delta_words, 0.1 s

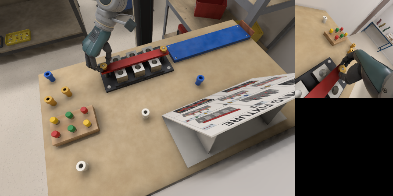R -164 453 374, 1 100 -1, -72 0 -69, 22, tips 14 29 124, 23 66 125, 6 66 125, -10 42 56, -22 42 51. Base. Camera 1386, 0 89 46, 100 0 0

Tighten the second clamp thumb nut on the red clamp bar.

R down 1 near 1 tipaway 1 cw 27 close 15t504521493i499491497m500490496r500500500l500500500 B500500500
